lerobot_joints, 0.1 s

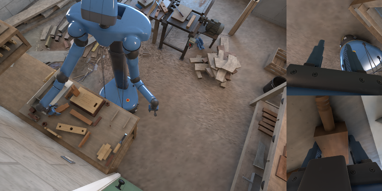R joints 22 50 27 4 -92 15, 593 -409 829, -20 15 -97, -62 -79 0, 65. L joints 50 2 99 0 -101 144, 320 501 796, 1 0 -100, 24 -97 0, 45. Torso joints 692. Base. Camera 883 463 2443, -39 -5 -92, -25 97 5
{"right_j1.pos": 22.3, "right_j2.pos": 49.9, "right_j3.pos": 27.4, "right_j4.pos": 3.8, "right_j5.pos": -91.6, "right_j6.pos": 15.5, "right_grip.pos": 69, "left_j1.pos": 50.2, "left_j2.pos": 2.4, "left_j3.pos": 98.6, "left_j4.pos": 0.3, "left_j5.pos": -100.6, "left_j6.pos": 143.8, "left_grip.pos": 48, "t1.pos": 692.0, "forward.pos": 0.0, "left.pos": 0.0, "turn_left.pos": 0.0}

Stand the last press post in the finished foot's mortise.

{"right_j1.pos": 22.3, "right_j2.pos": 50.0, "right_j3.pos": 27.2, "right_j4.pos": 3.8, "right_j5.pos": -91.5, "right_j6.pos": 15.5, "right_grip.pos": 33, "left_j1.pos": 50.2, "left_j2.pos": 2.4, "left_j3.pos": 98.5, "left_j4.pos": 0.3, "left_j5.pos": -100.6, "left_j6.pos": 143.8, "left_grip.pos": 48, "t1.pos": 692.0, "forward.pos": 0.0, "left.pos": 0.1, "turn_left.pos": 0.0}
